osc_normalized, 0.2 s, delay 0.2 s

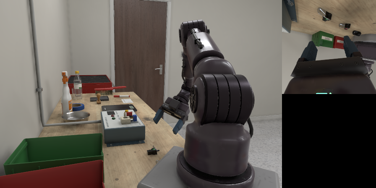R 337 238 114, -67 25 -70, -9 -96 -26, 78. Camera -347 -53 393, 84 50 -21, 51 -86 1

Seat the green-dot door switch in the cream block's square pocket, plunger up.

[-0.003, 0.022, -0.080, -0.090, 0.128, -0.342, -0.60]
